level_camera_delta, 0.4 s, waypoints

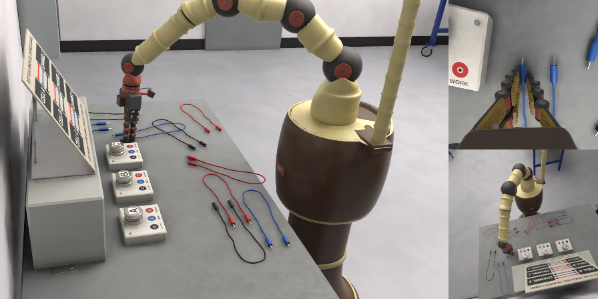R -295 892 1703, -7 100 -4, -54 0 84, 11. Base. Camera 1736, 4 48 88, 100 -8 0

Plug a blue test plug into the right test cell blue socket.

R505445495476546498489 B500501500
